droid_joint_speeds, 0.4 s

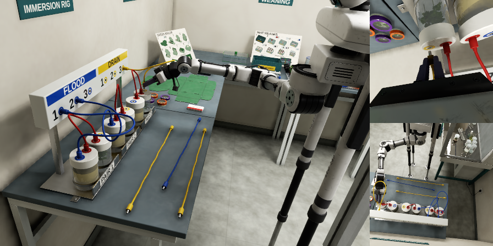R joints 72 81 -84 89 61 -42 24, 922 -263 172, 83 0 -56, 0 100 0, 13. Torso joints 688. Camera 484 960 668, 16 -86 -48, -97 -22 8

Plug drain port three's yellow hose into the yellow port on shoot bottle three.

[0.00, -0.05, -0.02, -0.01, -0.05, 0.03, 0.00, 1.00, 0.000]
